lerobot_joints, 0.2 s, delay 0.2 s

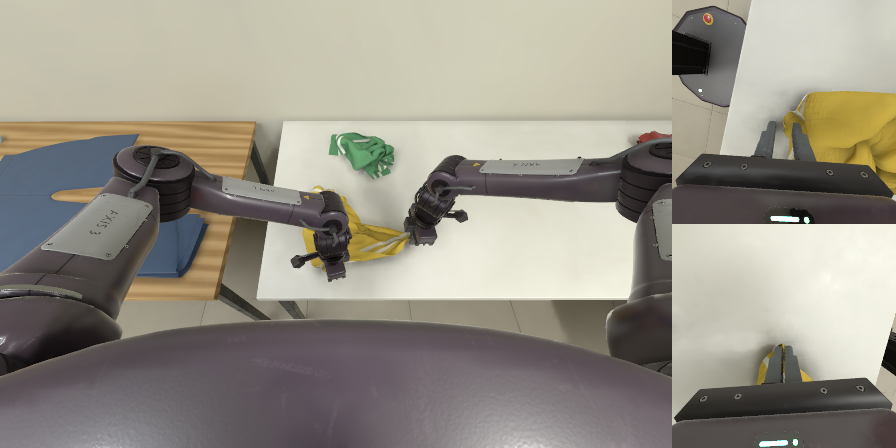R joints 83 40 -122 89 -53 -5 47, 462 -235 834, 0 0 -100, -100 -4 0, 3. L joints 73 11 -115 89 -61 -18 93, 373 11 815, 2 1 -100, 97 26 2, 23. Torso joints 830. Base. Head 0 60. Camera 123 -2 1524, 50 0 -87, 0 -100 0
{"right_j1.pos": 83.3, "right_j2.pos": 40.0, "right_j3.pos": -122.5, "right_j4.pos": 88.9, "right_j5.pos": -53.2, "right_j6.pos": -4.7, "right_j7.pos": 46.9, "right_grip.pos": 2, "left_j1.pos": 72.6, "left_j2.pos": 11.0, "left_j3.pos": -114.9, "left_j4.pos": 89.2, "left_j5.pos": -61.4, "left_j6.pos": -18.0, "left_j7.pos": 92.6, "left_grip.pos": 21, "t1.pos": 829.8, "forward.pos": 0.0, "left.pos": 0.0, "turn_left.pos": 0.0, "pan.pos": 0.1, "tilt.pos": 60.1}

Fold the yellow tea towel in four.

{"right_j1.pos": 83.3, "right_j2.pos": 40.0, "right_j3.pos": -122.5, "right_j4.pos": 88.9, "right_j5.pos": -53.2, "right_j6.pos": -4.7, "right_j7.pos": 46.9, "right_grip.pos": 4, "left_j1.pos": 72.8, "left_j2.pos": 11.3, "left_j3.pos": -114.8, "left_j4.pos": 88.7, "left_j5.pos": -61.2, "left_j6.pos": -17.6, "left_j7.pos": 91.9, "left_grip.pos": 13, "t1.pos": 829.8, "forward.pos": 0.0, "left.pos": -0.2, "turn_left.pos": 0.0, "pan.pos": 0.1, "tilt.pos": 60.2}
